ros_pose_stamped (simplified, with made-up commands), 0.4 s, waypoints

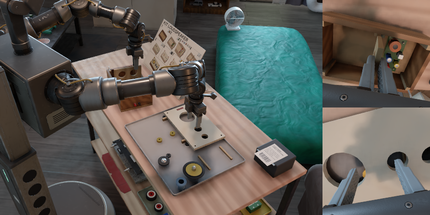R 560 -424 851, 0 0 -100, -33 -95 0, 62. L 582 -17 963, -3 2 -100, -45 -89 0, 7. Base. Camera -399 -1089 1892, 57 52 -64, 68 -74 1
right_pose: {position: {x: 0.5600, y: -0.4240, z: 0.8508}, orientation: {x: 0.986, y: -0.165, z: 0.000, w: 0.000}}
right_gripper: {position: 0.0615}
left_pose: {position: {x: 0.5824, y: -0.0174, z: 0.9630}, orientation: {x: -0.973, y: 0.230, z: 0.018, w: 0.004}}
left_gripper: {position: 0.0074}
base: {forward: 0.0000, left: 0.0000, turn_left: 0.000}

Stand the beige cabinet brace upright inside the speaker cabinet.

right_pose: {position: {x: 0.5597, y: -0.4243, z: 0.8494}, orientation: {x: 0.986, y: -0.165, z: -0.001, w: 0.000}}
left_pose: {position: {x: 0.5851, y: -0.0204, z: 0.9510}, orientation: {x: -0.972, y: 0.231, z: 0.039, w: 0.007}}
left_gripper: {position: 0.0000}
